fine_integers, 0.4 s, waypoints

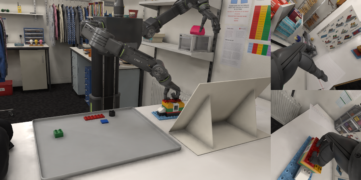R 531 28 74, 0 0 -100, 28 96 0, 10, tips 15 24 87, 14 57 91, 5 37 63, -8 33 55, -18 33 50. L 496 297 425, 0 0 -100, -100 0 0, 81, tips 13 10 103, 18 -89 104, 3 -89 105, -11 -90 102, -24 -88 86. Base. Camera 1326 -808 471, -76 58 -29, 59 81 5
53118,2817,7431,-4503,-31087,-12,1003,1457,2427,8713,1430,5693,9106,511,3687,6260,-792,3339,5543,-1769,3250,4984,49568,29735,42545,-22217,22177,-30,8060,1264,1030,10331,1775,-8900,10427,334,-8949,10526,-1056,-9014,10209,-2366,-8786,8575,0,0,0

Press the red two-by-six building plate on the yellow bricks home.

53062,2959,5543,-4469,-31072,-16,1136,1409,2199,9194,1439,5475,9162,509,3708,6215,-796,3367,5473,-1749,3258,4982,49801,29844,42437,-22243,22196,-14,8060,1264,1030,10331,1775,-8900,10427,334,-8949,10526,-1056,-9014,10209,-2366,-8786,8575,2,13,5
